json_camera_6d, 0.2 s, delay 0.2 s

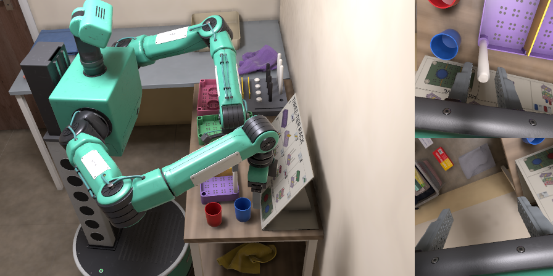R 141 144 1210, 6 74 67, 21 -67 71, 88. L 92 87 1502, 7 73 68, -6 -68 73, 32. Base. Camera 1269, -7 -74 -67
{"right": {"position": [0.141, 0.144, 1.210], "rotation": [-0.976, -0.094, 0.195, 0.207, -0.668, 0.715], "gripper": 0.088}, "left": {"position": [0.092, 0.087, 1.502], "rotation": [-0.996, 0.088, 0.006, -0.055, -0.676, 0.735], "gripper": 0.032}, "base": [0.000, 0.000, 0.000]}

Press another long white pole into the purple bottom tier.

{"right": {"position": [0.141, 0.144, 1.210], "rotation": [-0.976, -0.093, 0.195, 0.207, -0.667, 0.715], "gripper": 0.088}, "left": {"position": [0.100, 0.001, 1.474], "rotation": [-0.996, 0.088, 0.006, -0.055, -0.677, 0.734], "gripper": 0.032}, "base": [0.000, 0.000, 0.000]}
